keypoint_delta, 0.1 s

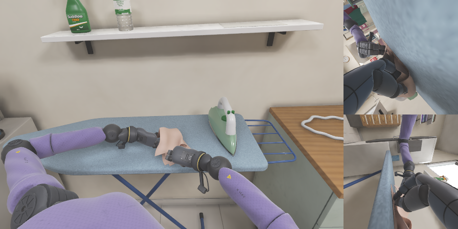R -15 522 559, -25 60 76, -88 -46 8, 0, tips 17 36 105, 26 42 106, 7 42 106. L -70 507 676, 59 23 77, -75 -18 63, 0, tips 16 -32 107, 26 -47 108, 7 -47 108. Camera 1420, -2 51 86, 100 5 0

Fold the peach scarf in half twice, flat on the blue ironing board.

R495502498499501499499501499t501511496i500492496m500495498 L500501500500499501500499501t506461477i500527482m500517491
